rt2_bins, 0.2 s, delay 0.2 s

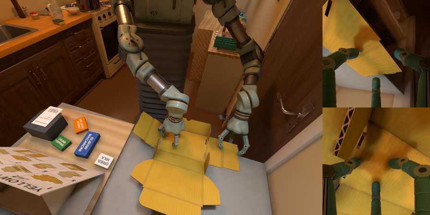R 493 114 16, 0 -1 -100, 16 99 -1, 56, tips 0 -40 146, 30 16 145, -30 16 145. L 500 390 14, 46 -7 -88, -83 30 -46, 73, tips 0 45 147, 38 -22 147, -39 -23 147. Base. Camera 907 101 649, -69 -8 -72, -14 99 3

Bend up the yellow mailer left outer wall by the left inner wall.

0 128 128 128 128 128 128 145 128 128 128 128 128 128 128 128 128 126 124 138 138 132 102 123 128 128 128 128 128 128 128 128 128 128 128 128
